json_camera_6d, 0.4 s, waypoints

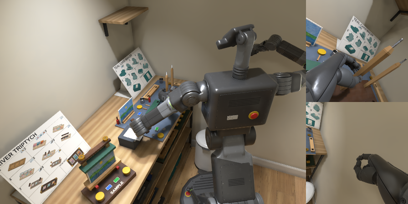R 652 -297 1474, -1 63 78, -30 -74 60, 0, tips 32 78 95, 28 110 121, 6 40 64, -10 38 59, -22 37 55. L 100 -84 1576, 34 -38 86, 94 14 -31, 9, tips 15 -35 125, 24 -59 126, 6 -59 125, -10 -43 56, -22 -42 51. Base. Camera 1860, -7 -80 -59
{"right": {"position": [0.652, -0.297, 1.474], "rotation": [-0.952, 0.231, -0.199, -0.305, -0.743, 0.596], "gripper": 0.000, "thumb": [0.032, 0.078, 0.095], "index": [0.028, 0.110, 0.121], "middle": [0.006, 0.040, 0.064], "ring": [-0.010, 0.038, 0.059], "little": [-0.022, 0.037, 0.055]}, "left": {"position": [0.100, -0.084, 1.576], "rotation": [0.004, -0.912, -0.409, 0.942, 0.141, -0.305], "gripper": 0.009, "thumb": [0.015, -0.035, 0.125], "index": [0.024, -0.059, 0.126], "middle": [0.006, -0.059, 0.125], "ring": [-0.010, -0.043, 0.056], "little": [-0.022, -0.042, 0.051]}, "base": [0.000, 0.000, 0.000]}

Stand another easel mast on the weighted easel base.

{"right": {"position": [0.652, -0.297, 1.474], "rotation": [-0.952, 0.231, -0.199, -0.305, -0.743, 0.596], "gripper": 0.000, "thumb": [0.032, 0.078, 0.095], "index": [0.028, 0.110, 0.121], "middle": [0.006, 0.040, 0.064], "ring": [-0.010, 0.037, 0.059], "little": [-0.021, 0.037, 0.055]}, "left": {"position": [0.100, -0.075, 1.583], "rotation": [0.005, -0.912, -0.410, 0.943, 0.141, -0.303], "gripper": 0.000, "thumb": [0.017, -0.054, 0.118], "index": [0.022, -0.049, 0.122], "middle": [0.006, -0.051, 0.122], "ring": [-0.011, -0.043, 0.056], "little": [-0.021, -0.041, 0.051]}, "base": [0.000, 0.000, 0.000]}
